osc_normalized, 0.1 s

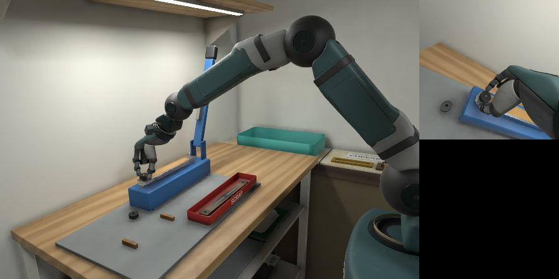R 715 55 114, 3 18 -98, 98 -20 0, 19, tips 14 24 124, 17 71 125, 7 45 65. Base. Camera 99 649 435, 52 -81 -26, -85 -53 -4

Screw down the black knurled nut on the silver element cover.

[-0.013, 0.037, 0.029, -0.020, -0.045, 0.049, 0.46, 0.000, 0.009, 0.004, -0.008, -0.007, 0.000, 0.000, -0.001, 0.012, 0.000, 0.000, 0.000]
